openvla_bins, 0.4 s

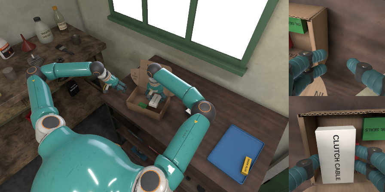R 65 20 1047, 7 60 80, -90 -31 31, 42, tips 0 -30 145, 12 30 146, -12 30 146. L -143 -40 1108, 40 42 81, -85 -16 50, 27, tips 0 23 145, 12 -22 147, -12 -22 147. Base. Camera 1735, -4 -66 -75

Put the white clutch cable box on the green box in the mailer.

70 112 151 128 128 128 56 128 128 128 128 128 128 128 128 128 128 128 128 128 128 128 57 128 128 128 128 128 128 128 128 128 128 128 128
